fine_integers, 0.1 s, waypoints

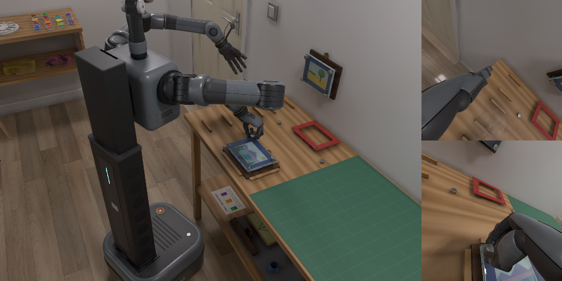R 412 -281 856, 1 1 -100, 59 -81 0, 11, tips 16 31 123, 25 61 124, 6 56 124, -13 41 63. L 626 -20 1028, -9 -86 -50, -65 -33 68, 27, tips 58 -103 74, 33 -140 101, 6 -153 101, -22 -144 97. Base. Camera -678 -1082 1867, 56 55 -61, 70 -71 0
41193,-28058,85593,-29812,-9744,-134,1076,1555,3126,12289,2475,6069,12425,560,5634,12407,-1322,4061,6272,62635,-2019,102845,19571,-7851,3419,2665,5814,-10310,7422,3290,-13951,10064,560,-15300,10127,-2186,-14412,9705,0,0,0

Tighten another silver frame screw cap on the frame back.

41281,-27990,85614,-30900,-5718,-65,0,1818,4519,11834,2382,5360,12165,560,5003,12102,-1319,4058,6130,62575,-2013,102853,19564,-7853,3416,2555,5884,-10330,7444,3375,-14232,9693,560,-15221,10208,-2175,-14416,9701,0,0,-7
